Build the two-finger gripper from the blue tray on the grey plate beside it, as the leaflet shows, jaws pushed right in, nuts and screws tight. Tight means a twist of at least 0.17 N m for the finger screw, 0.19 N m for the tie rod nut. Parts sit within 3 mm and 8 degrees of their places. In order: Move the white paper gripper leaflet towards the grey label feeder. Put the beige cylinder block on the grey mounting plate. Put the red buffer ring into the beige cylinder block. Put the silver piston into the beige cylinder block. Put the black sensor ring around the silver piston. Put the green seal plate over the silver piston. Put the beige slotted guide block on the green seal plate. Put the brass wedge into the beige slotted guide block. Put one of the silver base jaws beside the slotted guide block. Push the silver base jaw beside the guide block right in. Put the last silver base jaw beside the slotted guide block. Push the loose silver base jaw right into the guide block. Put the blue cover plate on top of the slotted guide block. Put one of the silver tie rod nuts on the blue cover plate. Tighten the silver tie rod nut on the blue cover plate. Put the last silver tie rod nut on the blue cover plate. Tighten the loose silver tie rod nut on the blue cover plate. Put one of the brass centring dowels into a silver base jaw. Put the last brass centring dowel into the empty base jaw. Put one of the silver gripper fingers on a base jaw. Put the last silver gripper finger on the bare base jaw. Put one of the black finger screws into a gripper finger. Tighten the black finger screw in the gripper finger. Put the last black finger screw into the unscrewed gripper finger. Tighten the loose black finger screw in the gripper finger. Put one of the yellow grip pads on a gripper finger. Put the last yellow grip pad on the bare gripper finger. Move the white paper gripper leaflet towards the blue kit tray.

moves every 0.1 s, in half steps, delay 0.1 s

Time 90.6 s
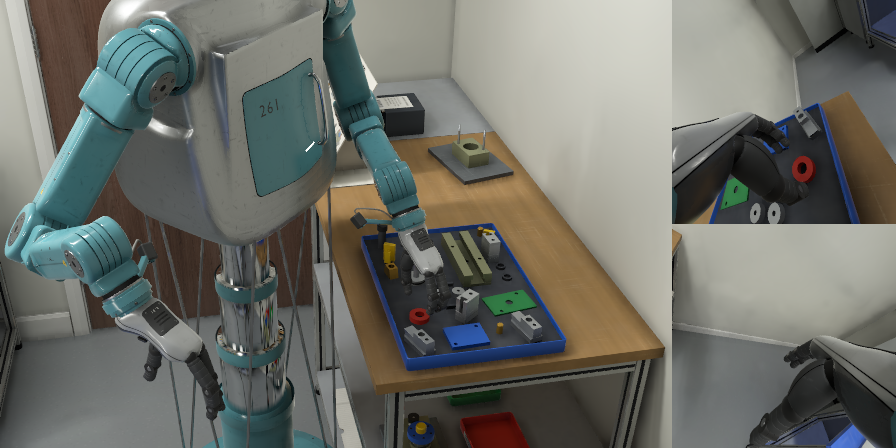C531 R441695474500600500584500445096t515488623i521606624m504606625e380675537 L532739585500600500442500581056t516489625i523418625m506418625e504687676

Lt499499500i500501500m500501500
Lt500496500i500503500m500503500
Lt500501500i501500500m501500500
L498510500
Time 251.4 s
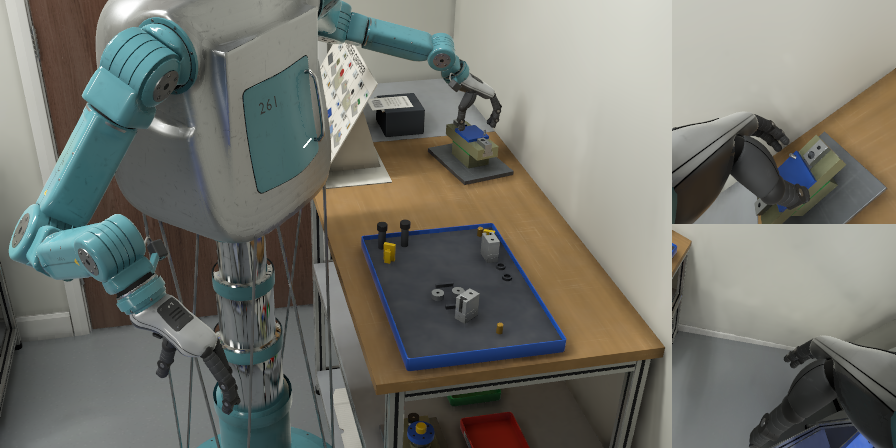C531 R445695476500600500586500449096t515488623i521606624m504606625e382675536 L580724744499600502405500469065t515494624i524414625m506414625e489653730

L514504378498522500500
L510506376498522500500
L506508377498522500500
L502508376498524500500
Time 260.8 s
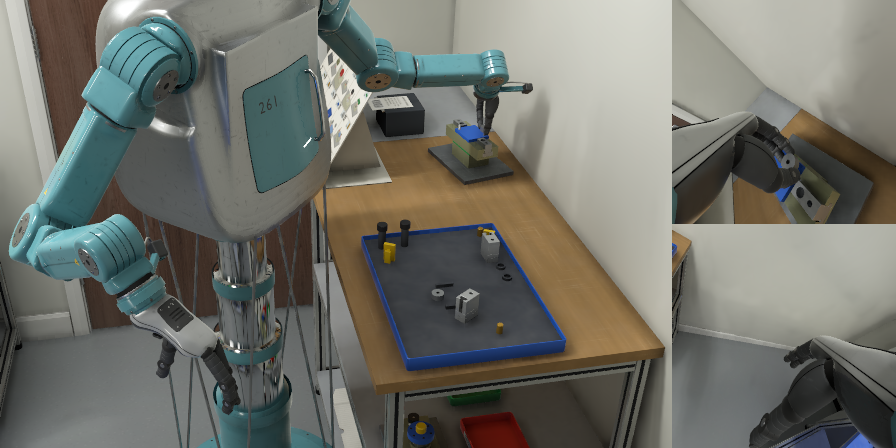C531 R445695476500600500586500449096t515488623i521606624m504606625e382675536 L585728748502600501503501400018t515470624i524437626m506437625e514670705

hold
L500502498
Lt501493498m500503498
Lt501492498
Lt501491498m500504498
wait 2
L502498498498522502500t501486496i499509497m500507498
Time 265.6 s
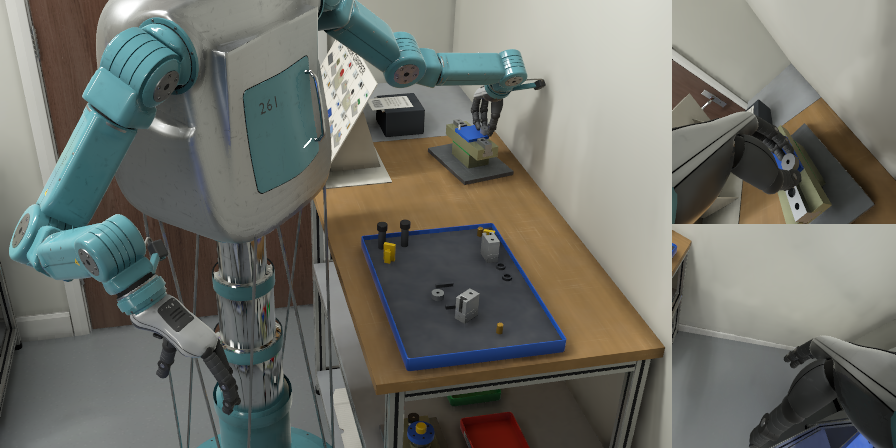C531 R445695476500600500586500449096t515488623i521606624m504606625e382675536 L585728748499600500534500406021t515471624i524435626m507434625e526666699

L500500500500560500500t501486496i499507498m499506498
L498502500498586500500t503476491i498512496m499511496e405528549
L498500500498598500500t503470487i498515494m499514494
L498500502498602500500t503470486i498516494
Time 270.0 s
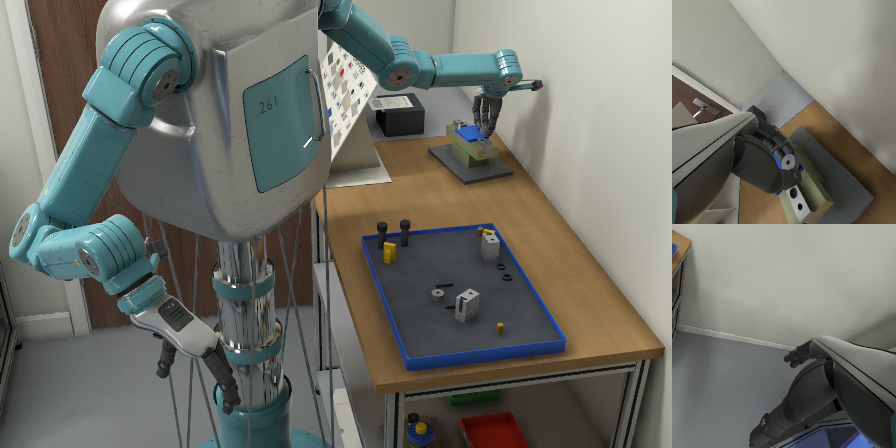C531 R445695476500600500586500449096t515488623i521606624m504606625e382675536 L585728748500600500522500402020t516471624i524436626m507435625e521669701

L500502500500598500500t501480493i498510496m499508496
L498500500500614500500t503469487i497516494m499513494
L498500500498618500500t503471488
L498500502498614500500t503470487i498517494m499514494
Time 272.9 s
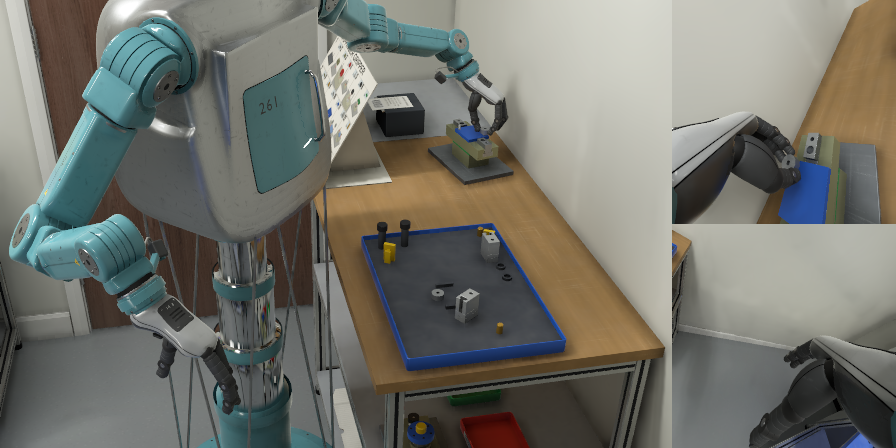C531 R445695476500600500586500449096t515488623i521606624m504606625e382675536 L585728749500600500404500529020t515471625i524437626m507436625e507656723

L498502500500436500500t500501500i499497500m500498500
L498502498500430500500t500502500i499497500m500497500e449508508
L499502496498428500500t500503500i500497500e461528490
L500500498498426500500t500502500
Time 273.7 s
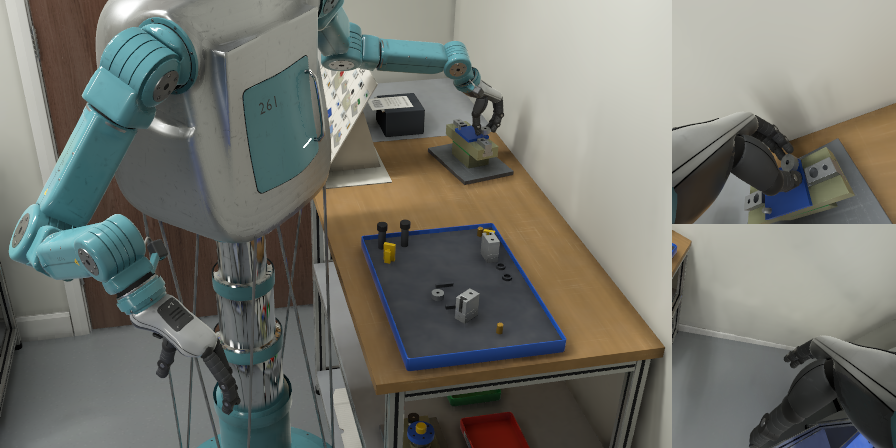C531 R445695476500600500586500449096t515488623i521606624m504606625e382675536 L585728748499600499432499427027t515474624i524432626m507433625e498668716

L502500500502380500500
L500500500502380500500
L500500500502382502500
L498500498501410504500
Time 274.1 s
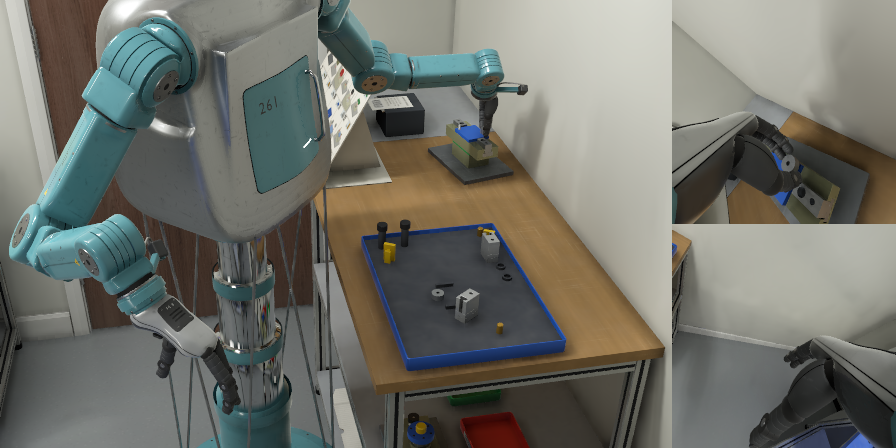C531 R445695476500600500586500449096t515488623i521606624m504606625e382675536 L586728749501600499512499401027t515474624i524432626m507432626e518670702

L498498498501454504500
hold
hold
hold
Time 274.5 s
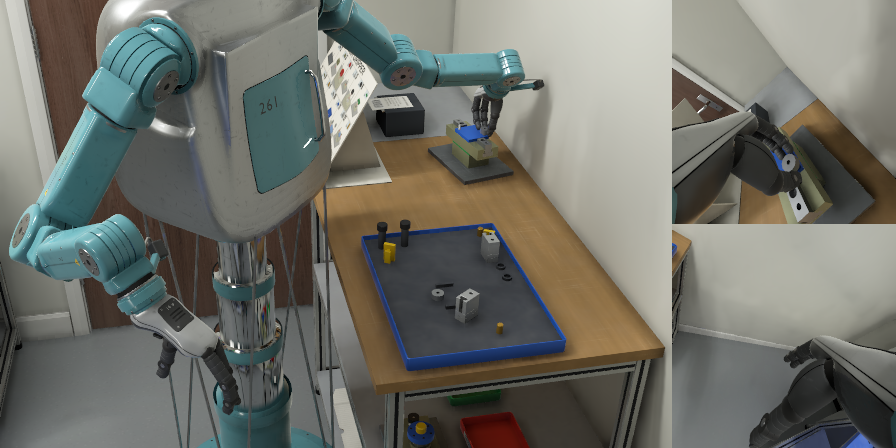C531 R445695476500600500586500449096t515488623i521606624m504606625e382675536 L585728748500600500532500405027t515474624i524432626m507432626e526666699

hold
hold
L500502500
hold
L500502500
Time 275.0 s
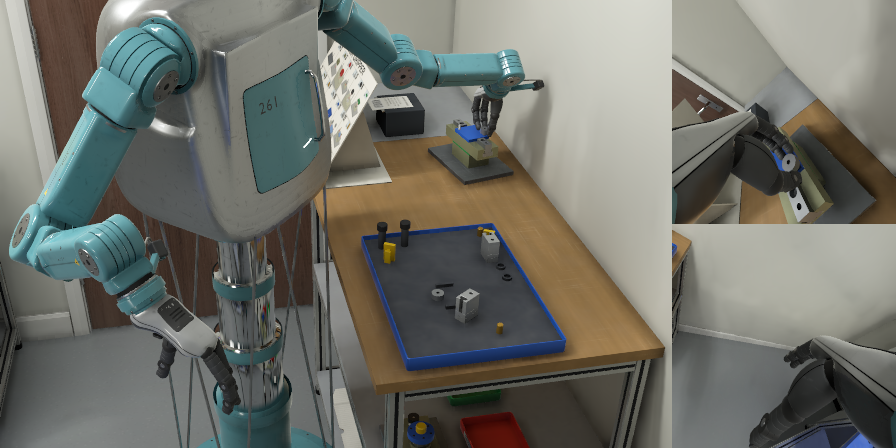C531 R445695476500600500586500449096t515488623i521606624m504606625e382675536 L585728748499600500531500405027t515474624i524432626m507432626e526666699

hold
hold
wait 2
Le496496509
hold
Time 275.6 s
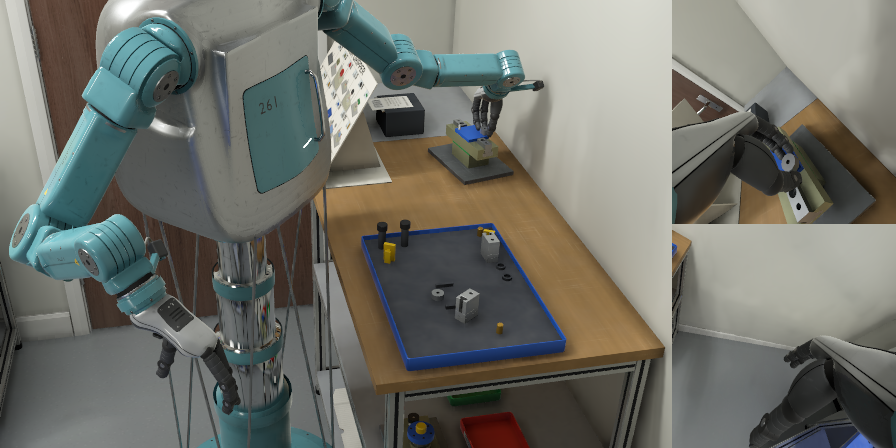C531 R445695476500600500586500449096t515488623i521606624m504606625e382675536 L585729748499600500531500405027t515474624i524432626m507432626e526666700

hold
hold
L500500500500504498500t500497500i500503500m499504500
L500500500500508498500t500495500i500506500m499506500
L500500500500516500500t500495500
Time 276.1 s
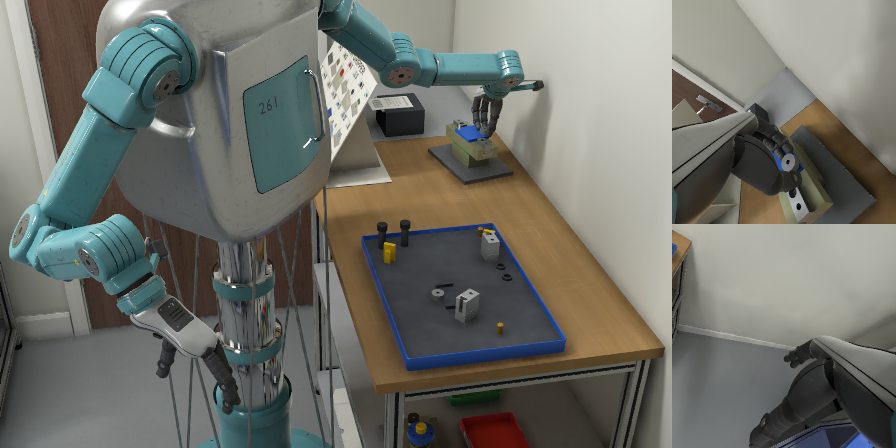C531 R445695476500600500586500449096t515488623i521606624m504606625e382675536 L585729748500600500529500404024t515473624i524434626m506434626e524667701

L500500500500530500500t500495499i500503499m500502499
L500500500500566500500t502484495i499507497m500507496
L498500500500600500500t503474490i498512496m500512494e395518557
L498500502500614500500i498512496
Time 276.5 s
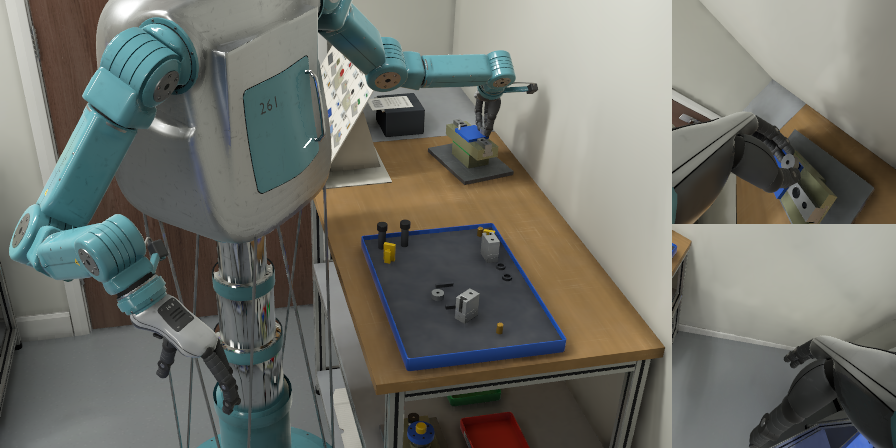C531 R445695476500600500586500449096t515488623i521606624m504606625e382675536 L585729748500600500494500400017t516469624i524437625m506437625e510671708

L500500502498616500500t502475490i498513496m500512495
L500498502498612500500
L500500500498604498500t501477491i498512496m499512495e456444567
L500500500498592498500t500479492i497511496m499511496
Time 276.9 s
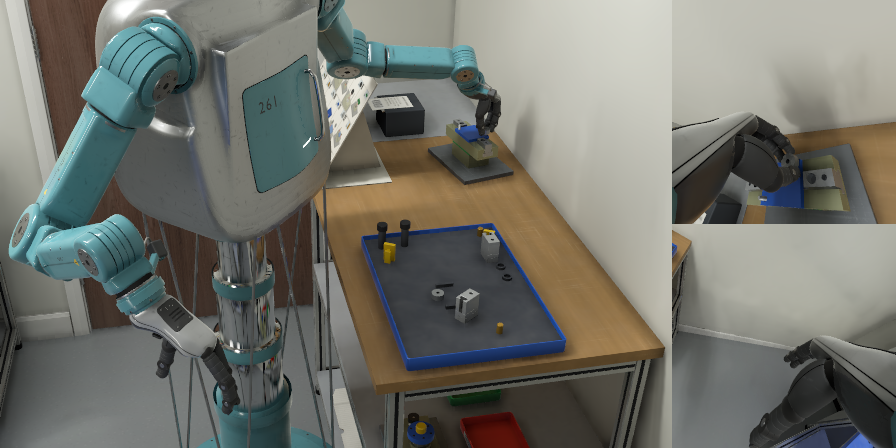C531 R445695476500600500586500449096t515488623i521606624m504606625e382675536 L585729748499600500423499436016t516467624i525437625m507437625e495663721

L500498500498576500500t500481493i498510497m499510496
L500500502500566500500t501483494i498509497m500509496
L502500502500562500500t501484494
L502498502500564500500m500508497
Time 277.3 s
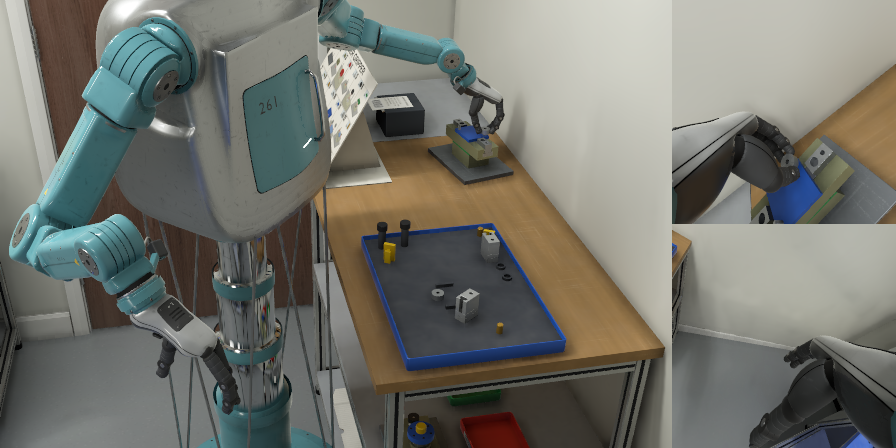C531 R445695476500600500586500449096t515488623i521606624m504606625e382675536 L585729748500600500401500486016t516468624i524437625m506437625e498654727

L502500502500568500500t500483494
L502500500500568500500t500480492i498510496m500509496
L502498500498556500500t500478492i498512496m500510496
L502498498498530500500t500477491
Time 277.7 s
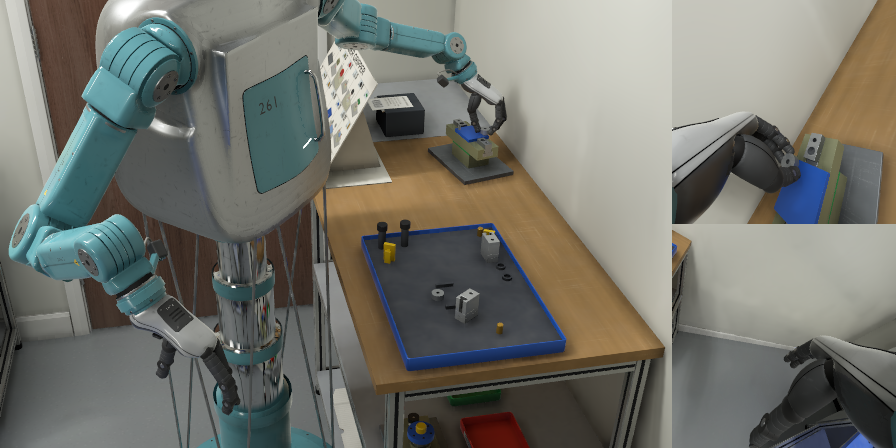C531 R445695476500600500586500449096t515488623i521606624m504606625e382675536 L585729749500600501405500532016t517468624i524437625m506437624e510655723

L502498498500510500500t500475490i498513496m500511495
hold
Lt500476491i498512496
Lt499481493i498510497m500508497
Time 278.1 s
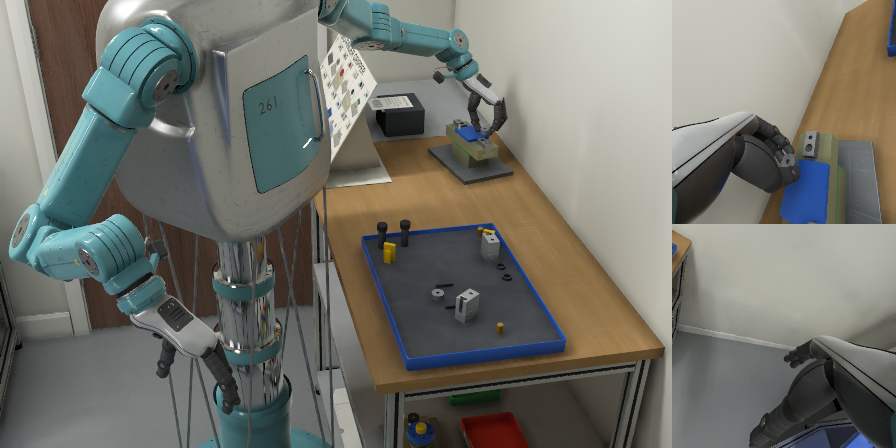C531 R445695476500600500586500449096t515488623i521606624m504606625e382675536 L585729749500600500408500540016t516468624i524437625m506438624e512654722

L500498500500488500500t500493498i499504499m500503499
L500498500500474500500t501500500i500499500m500499500
L500500500500454500500t500501500i500498500m500499500
L500500500500440500500t500501500i500498500m500499500
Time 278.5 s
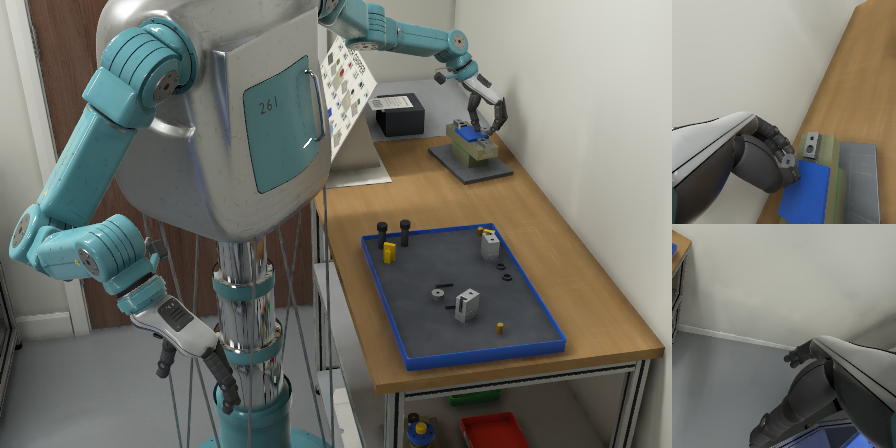C531 R445695476500600500586500449096t515488623i521606624m504606625e382675536 L585729749500600501404500528019t516470624i524436625m506436625e504655725

L498500498498434500500t500501500i500498500m500498500e448502514
L499502496498432500500t501502500i500498500m500497500e458522496
L501500496498430498500
L500500498500428498500e482540476
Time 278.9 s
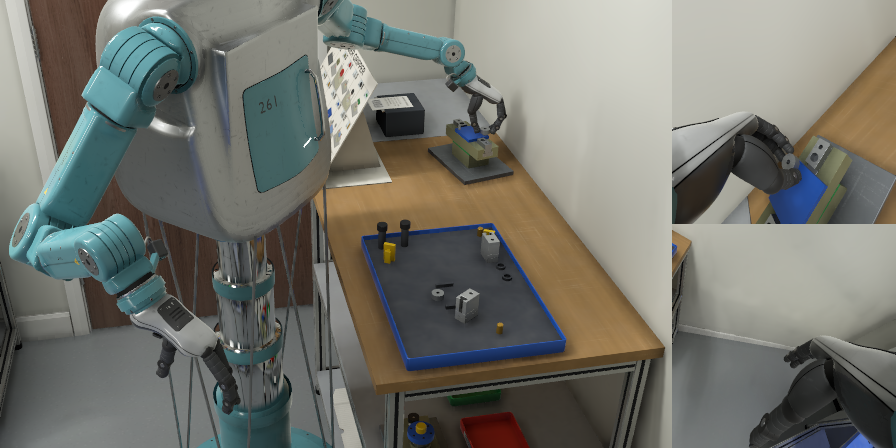C531 R445695476500600500586500449096t515488623i521606624m504606625e382675536 L585729748499600500402499481024t516472624i524433625m506433625e495658725

L502500500500426500500t500501500
L502500502500408500500t499501500
L502500502500390500500
L502500500502380500500t499501500i500499500m500499500
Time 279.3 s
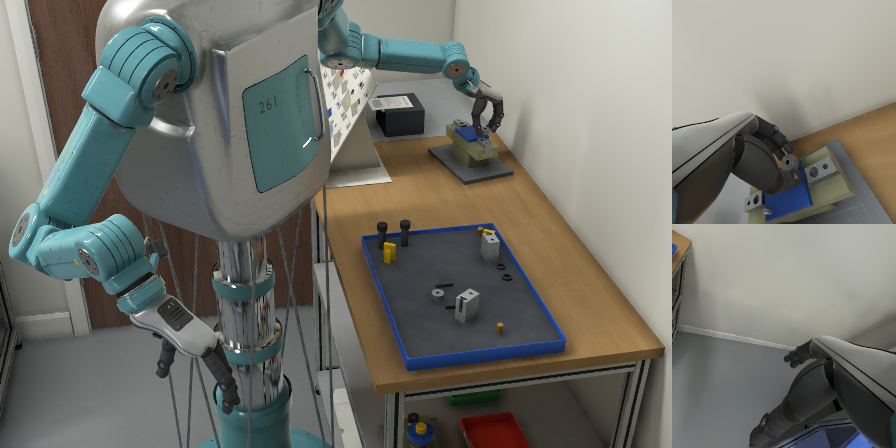C531 R445695476500600500586500449096t515488623i521606624m504606625e382675536 L585729748500600499423499436026t516473624i524433625m506433625e496666719

L500502498502380502500t499501500
L500502498502382502500
L500500498500388502500
L500498498500426502500
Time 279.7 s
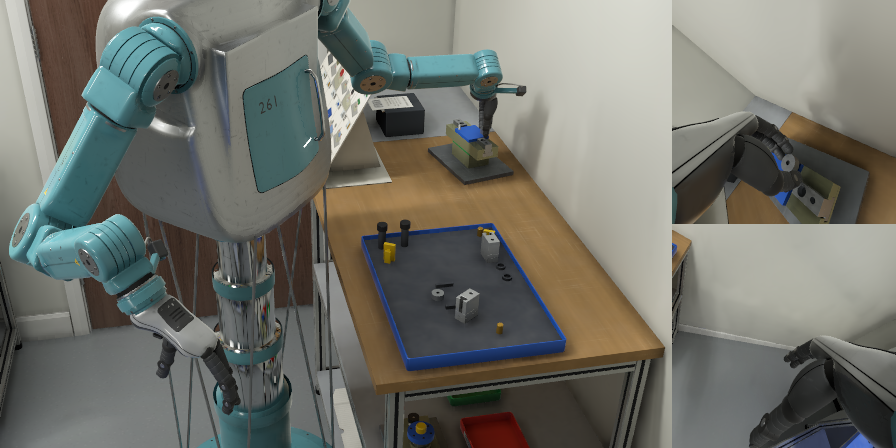C531 R445695476500600500586500449096t515488623i521606624m504606625e382675536 L585729748501600500499500400027t515474624i524432625m506432625e514671704

L498498498502470502500
hold
L498500500500500502500
hold
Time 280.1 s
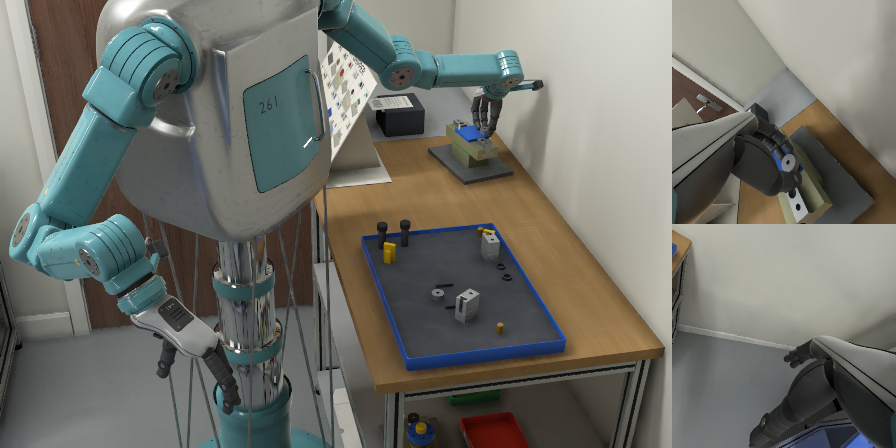C531 R445695476500600500586500449096t515488623i521606624m504606625e382675536 L585728748501600500532500405027t515474624i524432625m506432625e525666699

hold
L500500500500504500500t500496500i500505500m500504500
L500500500500508500500
L500502500500516500500t500496500i500505500m500505500
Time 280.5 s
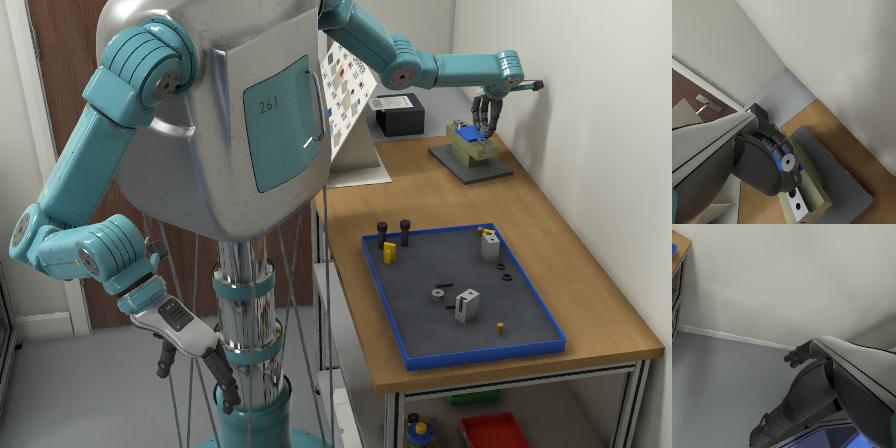C531 R445695476500600500586500449096t515488623i521606624m504606625e382675536 L585728748500600500530500404023t515472624i524434625m506434625e524667699

L500502500500530500500t500501500i499500500m501500500
L500502500498566500500t501487496i499506498m500506497e425526538
L498502500498598500500t503474490i498513495m499512494
L498500500500616500500t503469486i498516494m499515493
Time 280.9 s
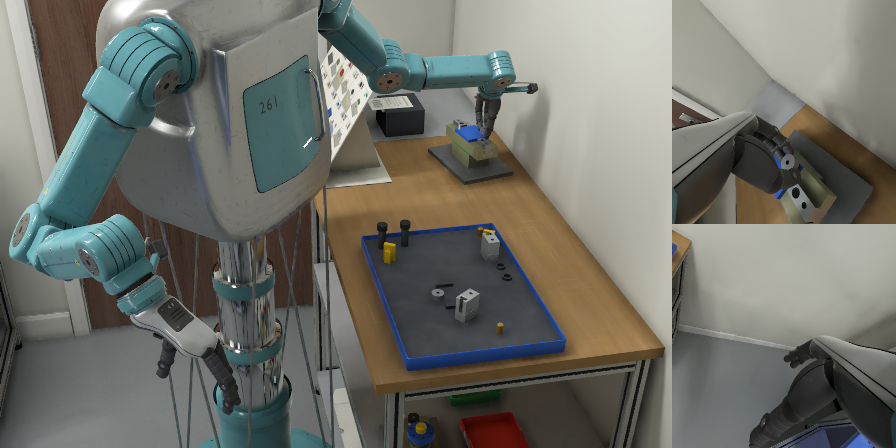C531 R445696476500600500586500449096t515488623i521606624m504606625e382675536 L585729748500600500495500400018t516469624i524437625m507436624e510671706

L498498500500618500500t503467485i497517494m499516493
L500498502500612500500t503468485
L500500502498606500500t503469486e458444569
L500498502498594498500t502471487i498516494m500514494
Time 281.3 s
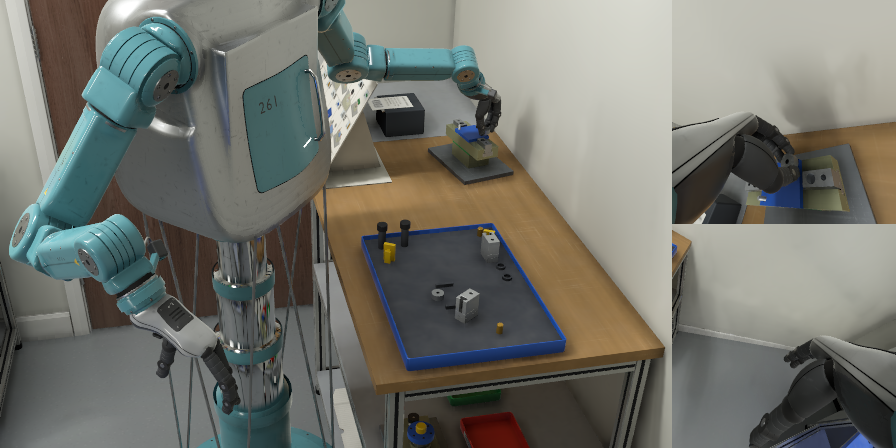C531 R445695476500600500586500449096t515488623i521606624m504606625e382675536 L585729748499600500423499436015t516467623i523437625m505437624e496665720

L500498502498580498500t502473489i498515495m500513495
L500500502498570500500t501476490i498513495m500512495
L502500502500566500500t501478492i498512496m500511496
L502500502500566500500t501480492i498511496m500510496
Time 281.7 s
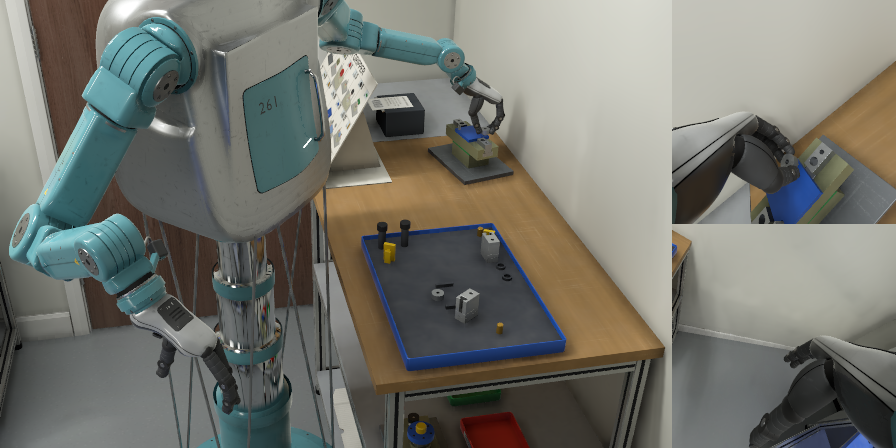C531 R445695476500600500586500449096t515488623i521606624m504606625e382675536 L585729748499600500401499489016t516467623i524437625m506437624e498656726

L502500502500568500500t501481493i498510497m500509497
L502500502500568500500m500508497
L502498500500550500500i498511496m500509496
Lt500479492
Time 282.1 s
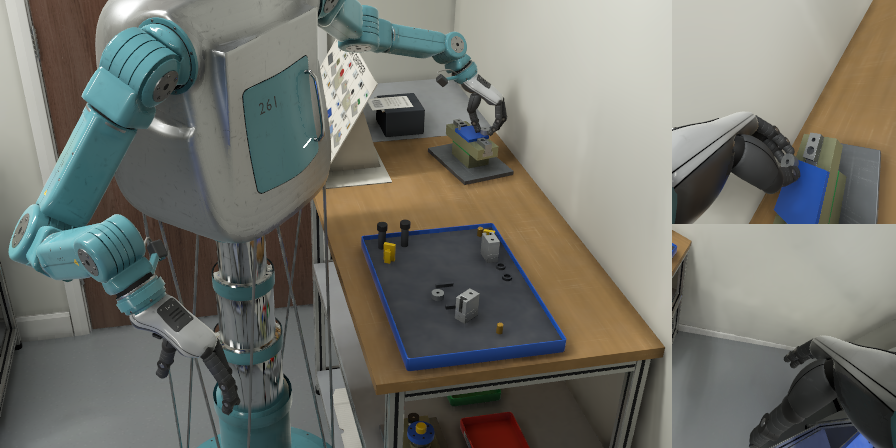C531 R445695476500600500586500449096t515488623i521606624m504606625e382675536 L585729749500600500406500535016t517468623i524437625m506437624e511655722

L502498500500506500500
Lt500477491i498512496m500510496
Lt500476491i498513496
L502498500500496500500t500484494i499508497m500507497
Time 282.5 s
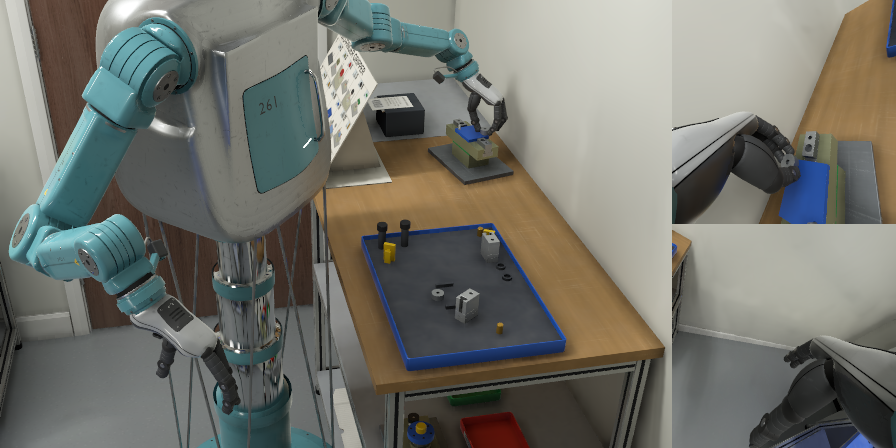C531 R445695476500600500586500449096t515488623i521606624m504606625e382675536 L585729749500600500409500541016t516468623i524437625m506437624e512655721

L502498500500484500500t500496499i500502499m500502499
L502500500500466500500t500501500i500499500m500499500
L500500500500448502500t500501500i500498500m500498500
L498500500500436500500t500501500i499498500m500498500
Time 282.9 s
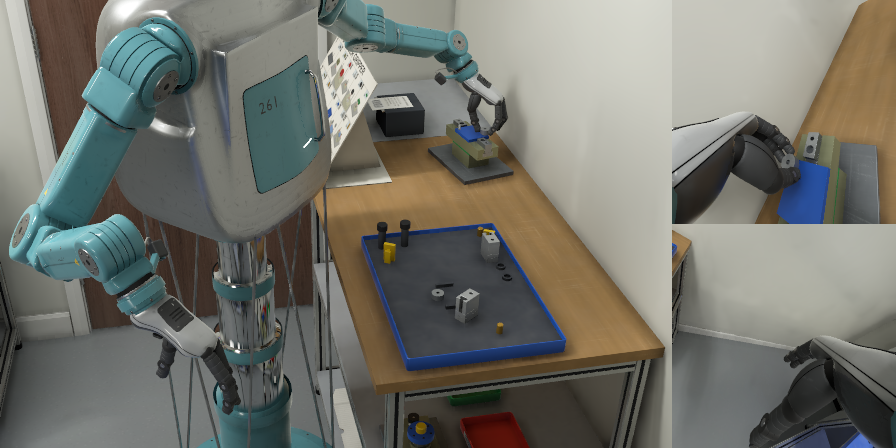C531 R445695476500600500586500449096t515488623i521606624m504606625e382675536 L585729749500600500403500524019t516471624i524436625m506436624e504656724

L499500496500432500500t501501500i499497500m500498500e449508510
L501500496498430500500t501501500e461528490
L502500498498426498500i500499500
L502500500500426498500
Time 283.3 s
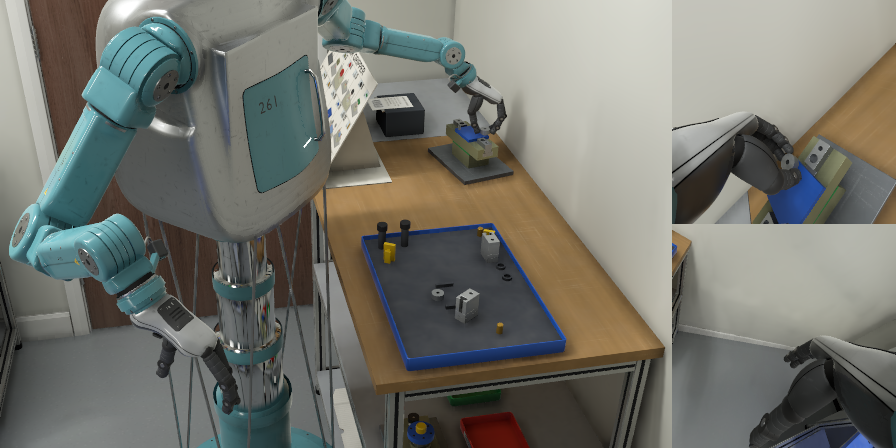C531 R445696476500600500586500449096t515488623i521606624m504606625e382676536 L585729748499600499403499475023t517471624i523433625m506434625e495660724

L500500500502416500500t499502500
L500500500502398500500i500499500m500499500
L502500500502384500500t499502500
L502500500500380500500m500499501
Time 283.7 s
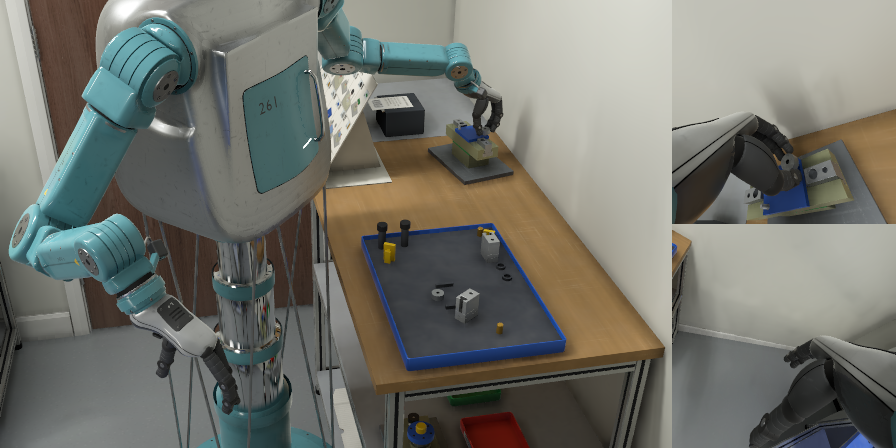C531 R445695476500600500586500449096t515488623i521606624m504606625e382675536 L585729748500600499439500421025t516473624i524433625m506433625e501671713

L502502500500382502500t499501501
L500502500502386502500
L500500498502406502500
L498498498502446502500
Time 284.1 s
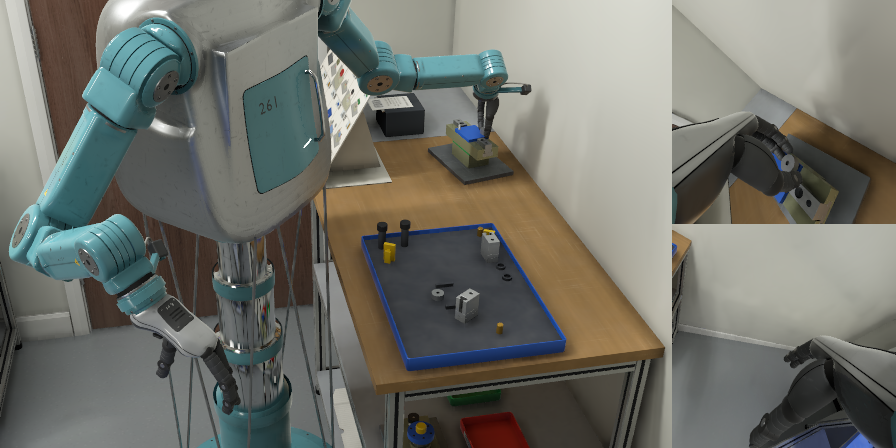C531 R445695476500600500586500449096t515488623i521606624m504606625e382675536 L586729748501600499517499401027t515474625i524432625m506432625e522668700

hold
Lm500499500
hold
hold
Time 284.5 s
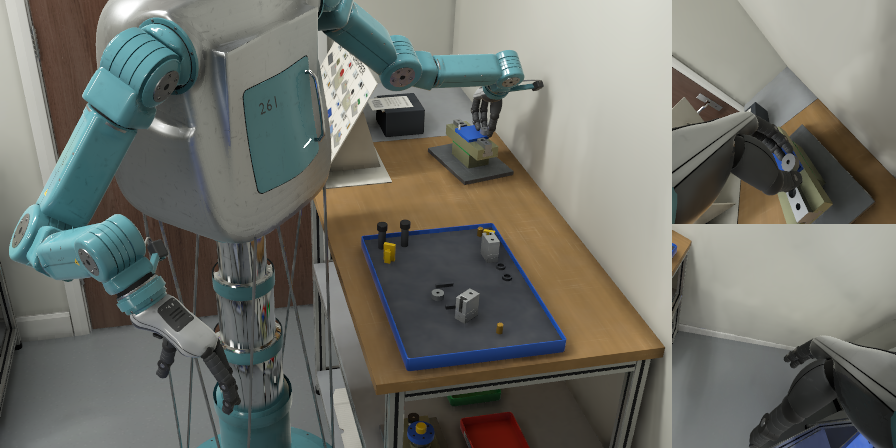C531 R445695476500600500586500449096t515488623i521606624m504606625e382675536 L585729748500600500532500405028t515474625i524432625m506432626e525667699

Le501494506
hold
hold
hold
